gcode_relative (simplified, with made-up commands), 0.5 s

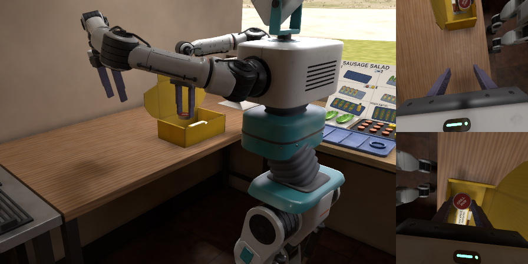R 483 46 126, 0 0 -100, 100 7 0, 56. L 513 341 245, 1 -24 -97, -100 -6 0, 71. Base. Camera -531 925 550, 68 -64 -36, -68 -73 0

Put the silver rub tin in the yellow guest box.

T1 G91 G1 X11.8 Y2.1 Z-31.2 A0.0 B0.0 C0.0 S46.6
